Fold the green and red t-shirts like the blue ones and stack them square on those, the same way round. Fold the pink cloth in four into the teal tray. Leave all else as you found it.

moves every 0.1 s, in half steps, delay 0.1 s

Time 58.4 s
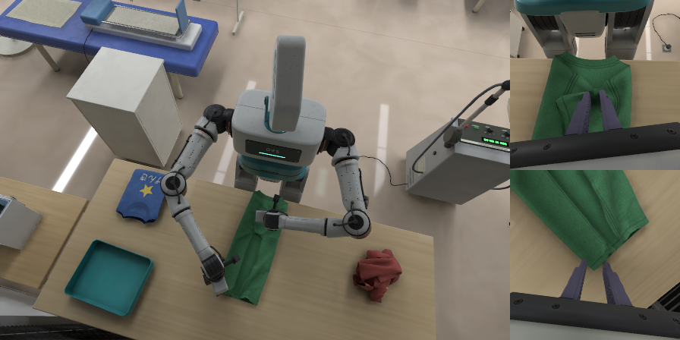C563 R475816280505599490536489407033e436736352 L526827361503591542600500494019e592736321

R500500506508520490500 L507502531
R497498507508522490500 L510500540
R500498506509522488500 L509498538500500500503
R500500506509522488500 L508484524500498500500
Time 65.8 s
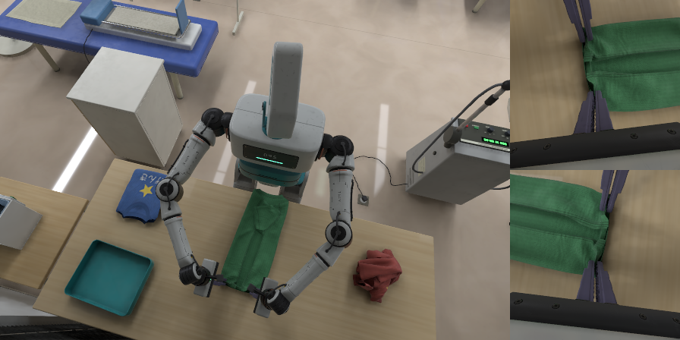C563 R477828285535593500476509403005e428749354 L507828276470594518530491595004e578742314

R499474502485504505500 L501476503486496503500
R502462505483504506500 L500462504481496505500
R503456508478504507500 L502456507478498507500
R504454512476504506500 L504454512476500508500
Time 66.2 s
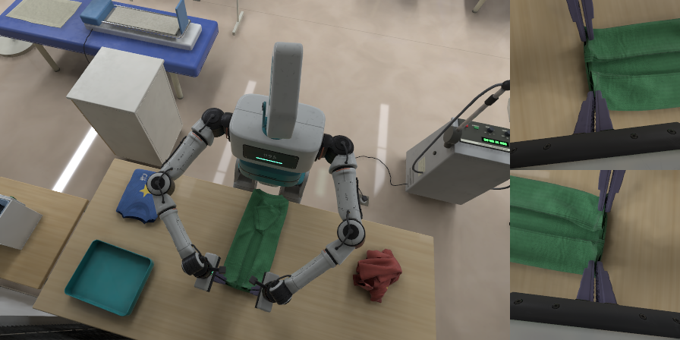C563 R477821286531594486473495404004e419743359 L508821277466594505528505596004e589733313

R505450519474502507500 L505450519473500509500
R507448526471500508500 L508446524473500509500e551432513
R511450532471500508500 L510448530473502509500e543432516
R510452534473500509500 L510454534472502506500e544446519
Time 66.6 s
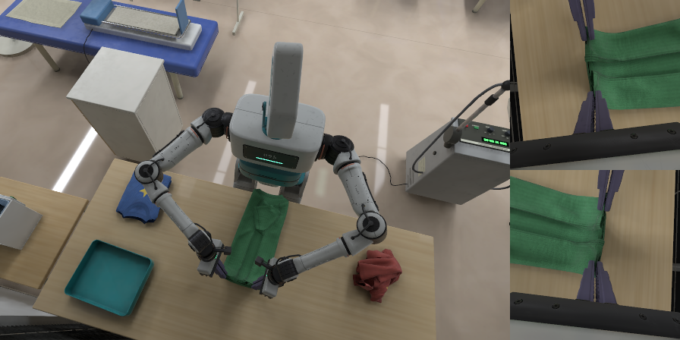C563 R478810291525590465473472408004e409736367 L509810281460590485527527592004e601719316

R512458535473500509500 L512460535472502506500e538456519
R512462535473500509500 L512462535473500509500
R512466537471502508500 L512464537473500509500
R514466537471502508500 L513468539471502508500
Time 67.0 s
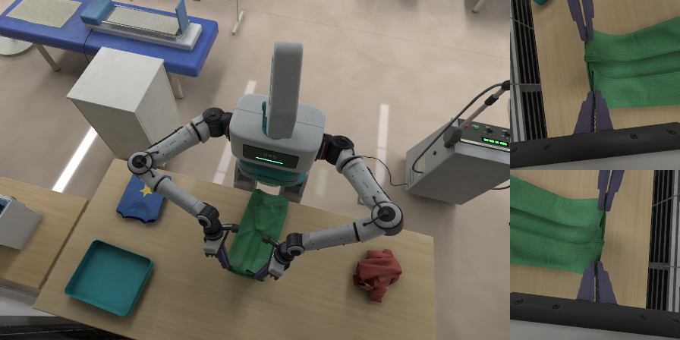C563 R481801299519582447474452416004e404734373 L512801289454583467525548584004e610713320

R515468540473500509500 L513468539471502508500
R515472540473500509500 L513470539473500509500
R512478535476500508500 L510476534476500508500e521522506
R508484524483500506500 L508484524483500506500
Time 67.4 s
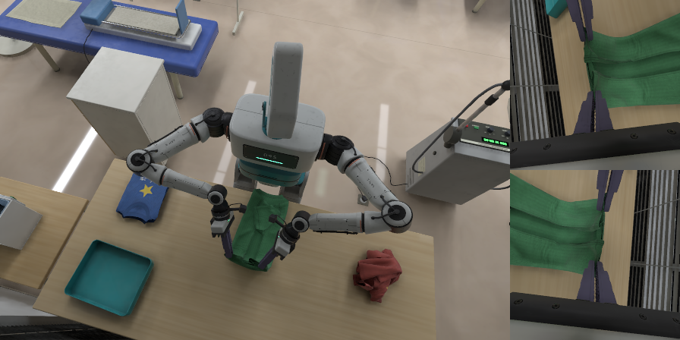C563 R484795307515571431478435428004e403736375 L515795298449571452522565573004e617717322

R504494512 L504492512490500503500
R503500503497500501500
hold
hold
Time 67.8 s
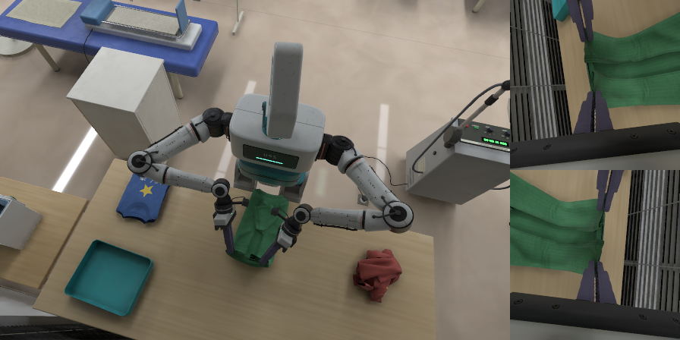C563 R485794309514569429479432430004e403737375 L515794300449569449522568570004e618718323

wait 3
R499500497 L499500497 B499500500
L500500496
R498498495 L500500496 B498500500
R498498493 L498500493 B497500500
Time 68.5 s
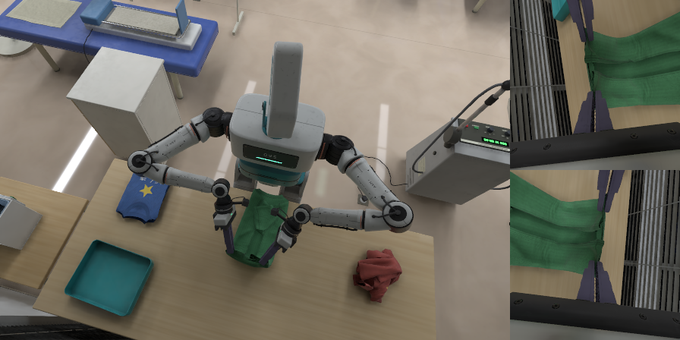C563 R485794309514569429479432430004e403737375 L515794299449569449522568570004e618718323

R498500493 L498500493 B495500500
R498500493e501494498 L497500492 B495500500
R497500490e501492498 L497500490 B495500500
R497500486 L499500487 B494500500
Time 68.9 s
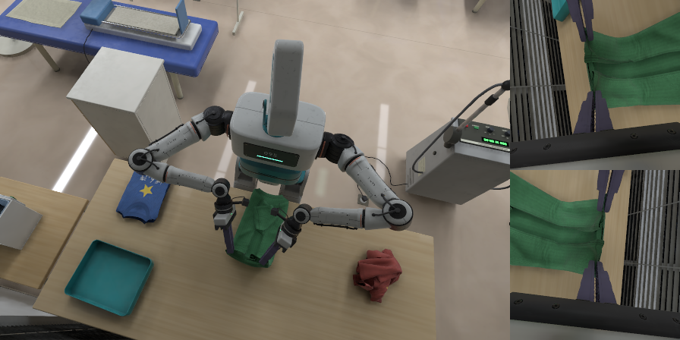C563 R485794309514569429479432430004e404736377 L515794300449569449522568570004e618718325

R497500486 L498500484 B493500500
R497498486 L497498486 B492500500
R496500483 L495498485 B491500500
R496500481 L496500481 B491500500
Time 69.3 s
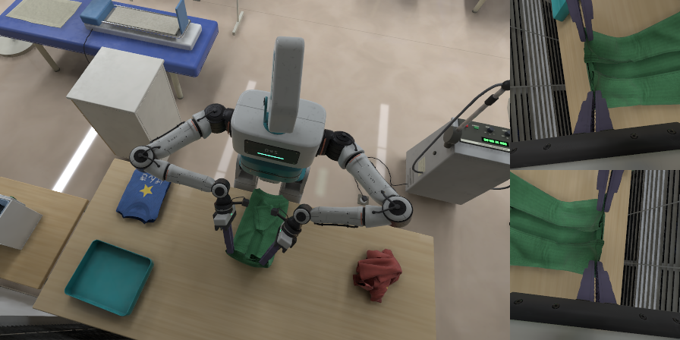C563 R485794309514569429479432430004e405736380 L515794299449569449522568570004e619718328

R495500481 L495500481 B490500500
R495500481 L495500479 B489500500
R495500479 L495500479 B489500501
R494498476 L496500477 B488500501
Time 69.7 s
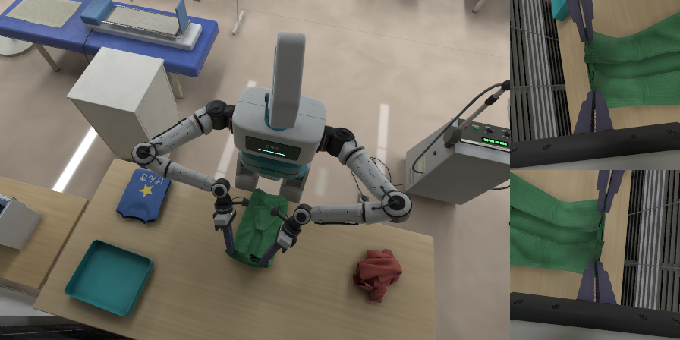C563 R485794309514569429479432430004e406736384 L515794299449569449522568570004e619718332

R494500476 L494500476e488492498 B488500500
R494500476 L494498476 B487500500
R493498474 L493498474 B487500500
R494498472 L494502472 B486500500
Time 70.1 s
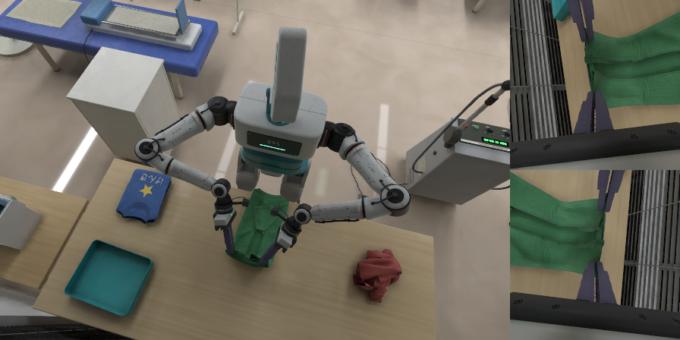C563 R485794309514569429479432430004e408736388 L515794299449569449522568570004e618716337

R494500472 L494500472 B485500500
R494500472e502492494 L494500472 B485500500
R492498471 L494498472 B485500500
R493500469 L494500470 B484500500
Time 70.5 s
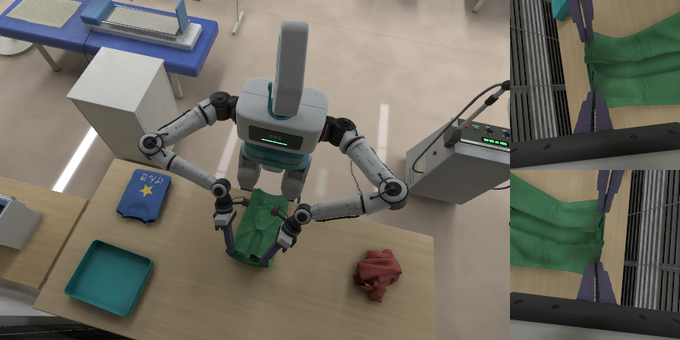C563 R485794309514569429479432430004e411734393 L515794300449569449522568570004e618716343

R493500469 L493500467 B484500500
R493500469 L493500467e482490495 B484500500
R491500469 L493500467e482490495 B484500501
R491500469 L491498469 B483500501
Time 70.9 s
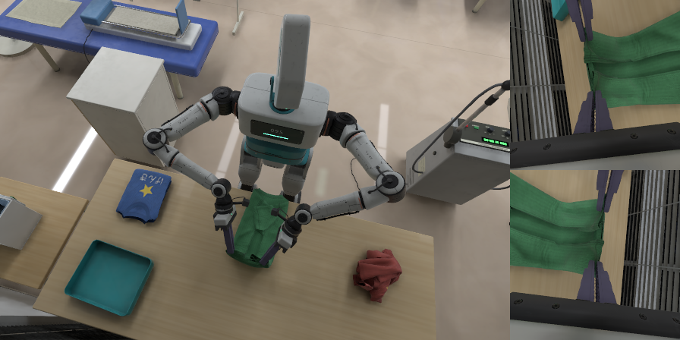C563 R485794309514569429479432430004e414734398 L515794299449569449522568570004e616714349

R493498467 L493500467 B483500500
R493498467 L493500467 B483500500
R491500467 L493500467 B483500500
R491500467 L491498467 B482500500
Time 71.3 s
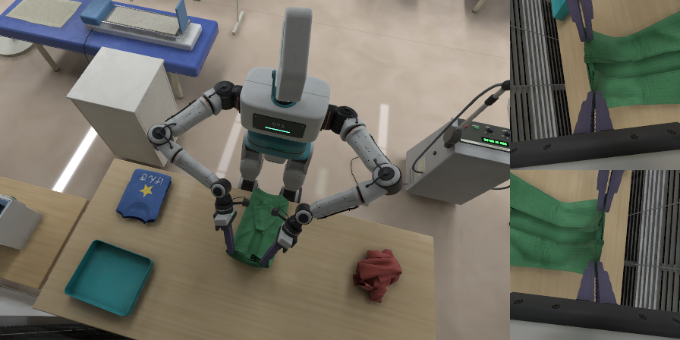C563 R485794309514569429479432430004e418734403 L516794299449569449521568570004e614714355

R493500467 L491498467 B482500500
R491500467 L494498466 B483500500
R491500467 L493500467e475490497 B483500500
R491500467e511492487 L491500467e474492496 B483500500
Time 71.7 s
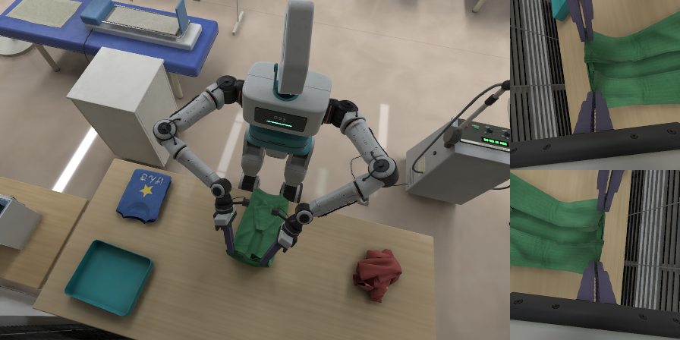C563 R485794309514569429479432430004e422734408 L516794300449569449522568570004e611712361

R493498469 L491500467e474496496 B483500501
R493498467 L493500467 B483500501
R493500467 L494498466 B483500500
R491500469 L493498467 B483500500
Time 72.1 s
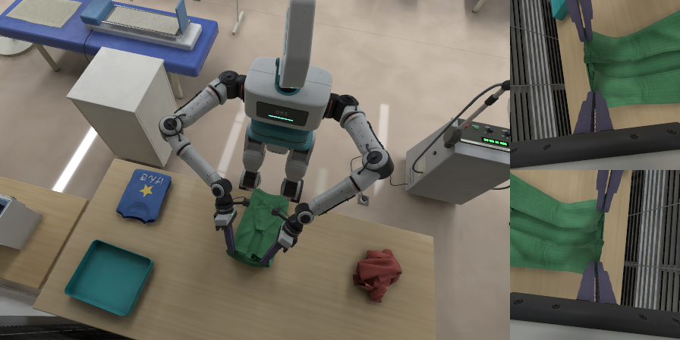C563 R485794309514569429479432430004e427733412 L516794300449569449521568570004e607711368

R493500469 L493498467 B484500500
R493500469 L493500469 B484500500
R493500469 L493500467e480506497 B484500500
R492500471 L493498469e481510495 B485500500
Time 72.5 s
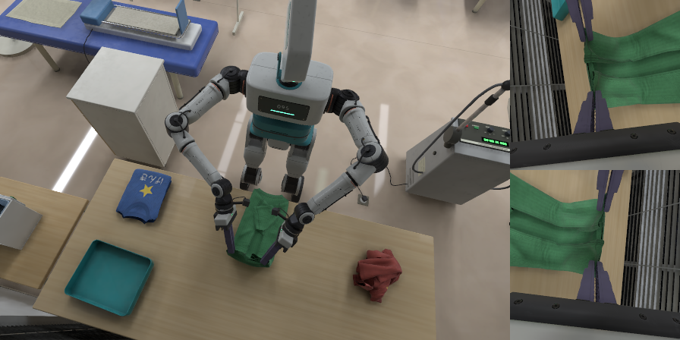C563 R485794309514569429479432430004e432733416 L516794300449569449521568570004e604713374

R491500473 L493498469e487518495 B485500500
R494500472 L493500469e489520496 B486500500
R494498472 L496500473e493524495 B486500500
R495498474 L495498474e493524495 B487500501
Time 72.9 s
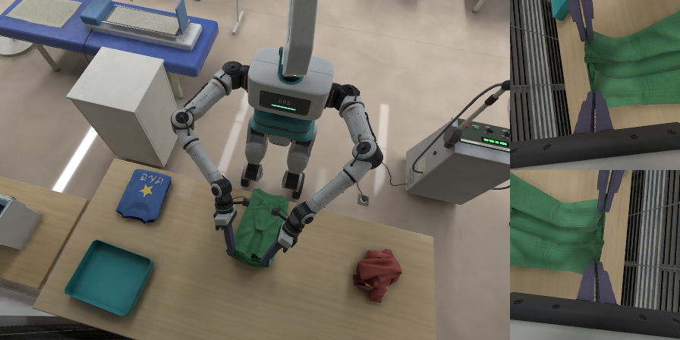C563 R485794309514569429479432430004e437733420 L516794300449569449522568570004e603717379

R494500476 L495500474e489522496 B487500501
R494500476 L495500474e491524496 B488500500
R494500476 L494500476e488520498 B488500500
R495500479 L495500479e486518497 B489500500
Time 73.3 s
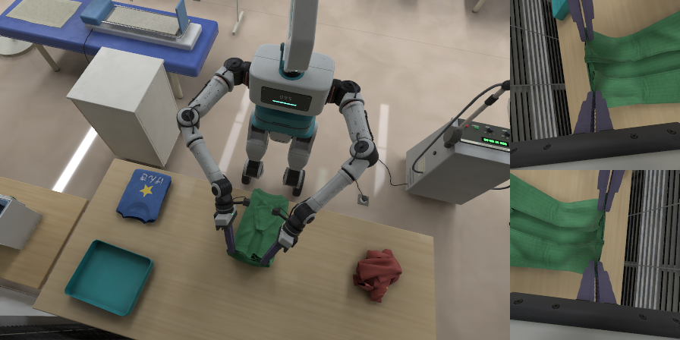C563 R486794309514569429479432430004e442734423 L516794300449569449521568570004e602722383

R495498481 L495498479 B490500500
R495500481 L497500480 B490500500
R496500481 L496500481 B491500500
R498500484 L495500485497500501500 B492500500
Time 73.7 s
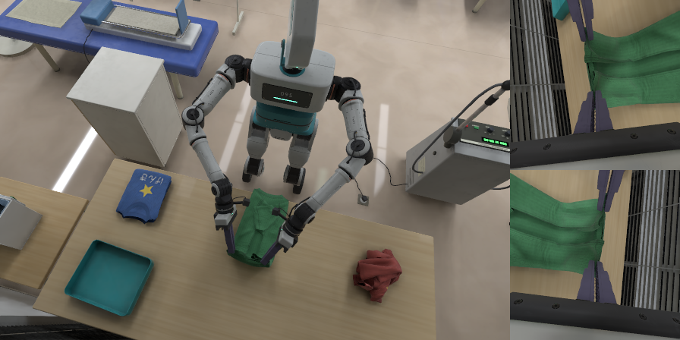C563 R486794309514569429479432430004e446735425 L516794300449569449521568570004e600727387

R497500486 L495500485 B492500500
R496500488 L497500486 B493500500
R496498488 L499498487 B494500500
R498500489 L498500489 B495500500
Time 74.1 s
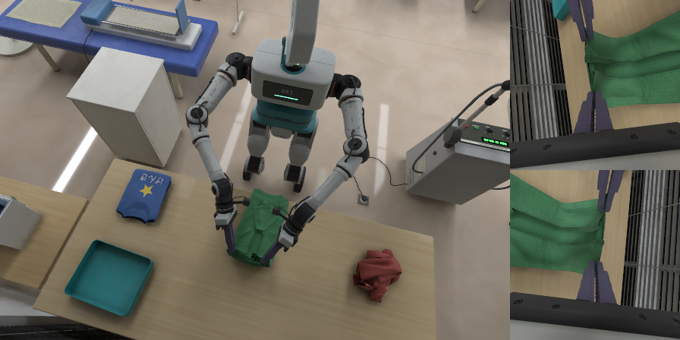C563 R486794309514569429479432430004e449736426 L516794300448568448521569570004e599729390

R497500490 L497502490 B495500500
R498498493 L498498493 B496500500
R498500495 L500498496 B497500500
L500500496
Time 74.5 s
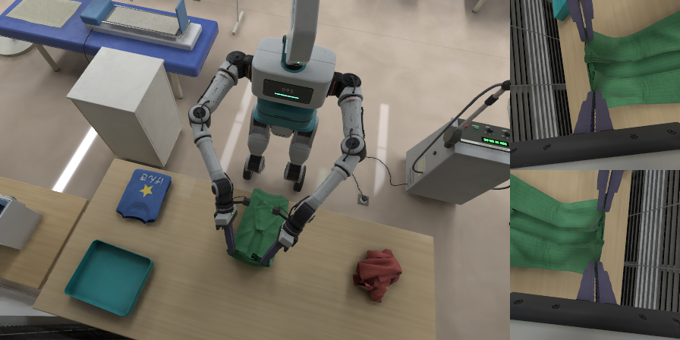C563 R486794310514569429479432430004e451737427 L516794300448568448521569570004e597731392

R499500497 B499500500
R499500497
L500500500
hold
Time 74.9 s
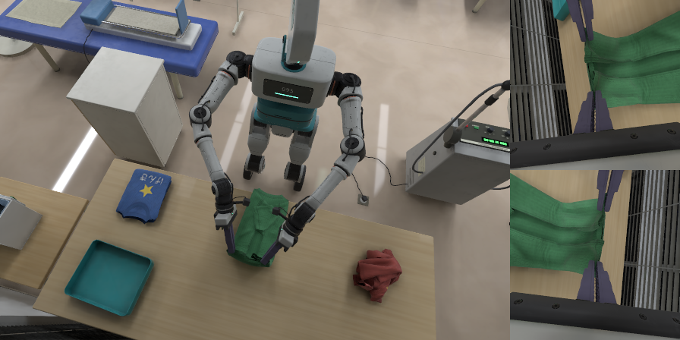C563 R486794309514569429479432430004e451737428 L516794300448568448521569570004e597731392

hold
hold
R505494515 L503494514
R509488531503500499500 L508486529502500501500
R511482549 L514480546503502499500
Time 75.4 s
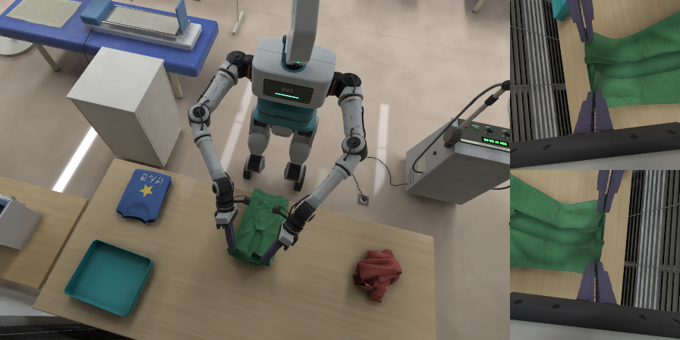C563 R487793312514569429479432430004e448735429 L517793303448568448521568570004e600728392

R518480560503502499500 L518480560505502498500
R520484565504502500500 L520486565
R520488565505500498500 L522490566505502498500
R520494565505500498500 L520494565505502498500e546466513
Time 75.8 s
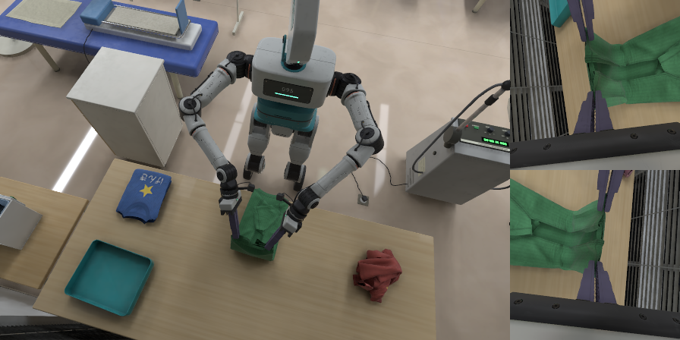C563 R491789326514571431478434428004e439731435 L521790317449571451522566572004e610715394

R520498565505502498500 L520498565505500498500e548486510
R522504566504502500500 L521504564507500498500e545490511
R522510566507500498500 L521508564e541490511
R522516566507500498500 L522516566507502498500e544506508
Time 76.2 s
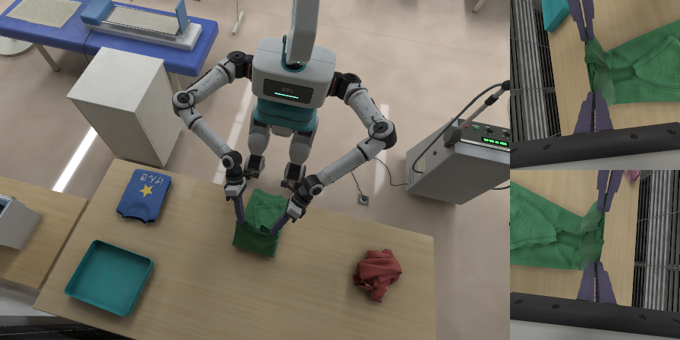C563 R495790341514573433476437426004e434729439 L526790331450573454523563574004e620712397

R522522566507500498500 L522522566507502498500e542512508
R524528565507500498500 L522528564505500498500
R521530564505500498500 L521530564505500498500
R520532559505500498500 L519532561507502498500
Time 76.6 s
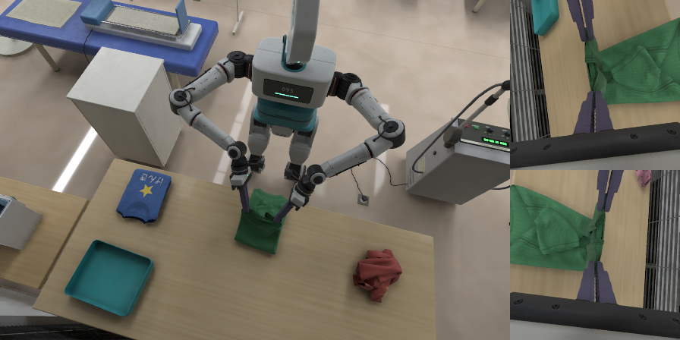C563 R500795355515575436475440424004e430731442 L530795345450575457524560576004e628714399

R521536557507500498500 L521534557507502498500
R522540555507502498500e499514504 L520540555507500498500
R520546555507502498500e499516502 L519546552505500498500
R519552552507500498500 L519554552506502496500e513524501
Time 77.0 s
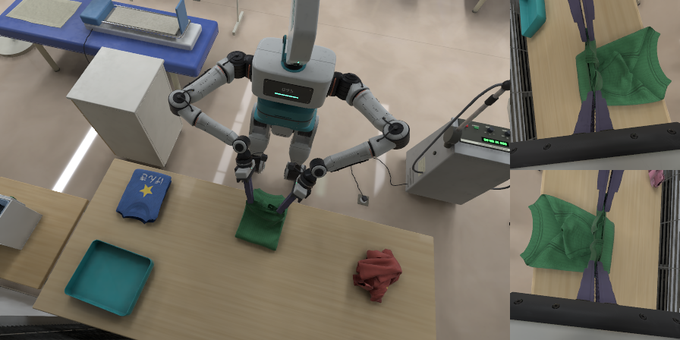C563 R504804367516578440473444421004e429735443 L535804357451578461526556579004e634719400

R518556548507500498500 L516556547508502497500e507524498
R517554541505500498500 L514556542507500498500e505530498
R512554535505500498500 L514554535505500498500
R509546527505500498500 L511546528505502498500
